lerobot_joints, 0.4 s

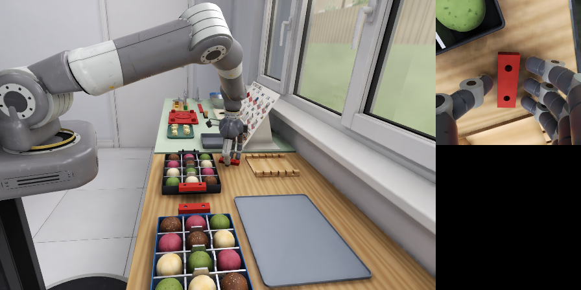R joints 20 66 58 90 -81 68 -13, 649 190 25, 3 4 -100, 64 77 5, 40, tips 0 -33 176, 30 30 178, 0 30 178, -30 30 178. Torso joints 682. Base. Camera 182 -659 462, 40 84 -37, 91 -42 5
{"j1.pos": 19.7, "j2.pos": 65.8, "j3.pos": 57.6, "j4.pos": 89.7, "j5.pos": -80.8, "j6.pos": 68.1, "j7.pos": -13.2, "grip.pos": 26, "thumb_x.pos": 0.0, "thumb_y.pos": -32.8, "thumb_z.pos": 175.9, "index_x.pos": 30.3, "index_y.pos": 30.2, "index_z.pos": 178.0, "middle_x.pos": 0.0, "middle_y.pos": 30.3, "middle_z.pos": 178.0, "ring_x.pos": -30.3, "ring_y.pos": 30.2, "ring_z.pos": 178.0, "t1.pos": 681.6, "forward.pos": 0.0, "left.pos": 0.0, "turn_left.pos": 0.0}

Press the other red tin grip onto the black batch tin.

{"j1.pos": 19.8, "j2.pos": 65.8, "j3.pos": 57.6, "j4.pos": 89.8, "j5.pos": -80.8, "j6.pos": 68.1, "j7.pos": -13.1, "grip.pos": 6, "thumb_x.pos": 0.0, "thumb_y.pos": -17.5, "thumb_z.pos": 176.0, "index_x.pos": 30.3, "index_y.pos": 15.5, "index_z.pos": 178.1, "middle_x.pos": 0.0, "middle_y.pos": 15.5, "middle_z.pos": 178.1, "ring_x.pos": -30.3, "ring_y.pos": 15.5, "ring_z.pos": 178.1, "t1.pos": 681.6, "forward.pos": -0.1, "left.pos": 0.0, "turn_left.pos": 0.0}
